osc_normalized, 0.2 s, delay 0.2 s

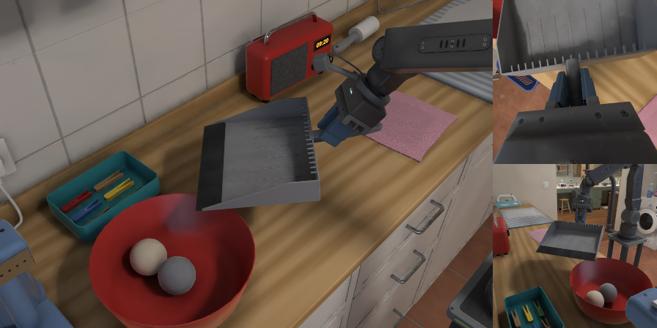R 402 44 211, 40 41 -82, 70 -71 -2, 22. Camera 1 660 792, 52 -52 -68, -71 -70 -1

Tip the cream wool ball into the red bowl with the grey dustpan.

[-0.057, -0.146, -0.257, 0.035, -0.050, -0.159, 1.00]
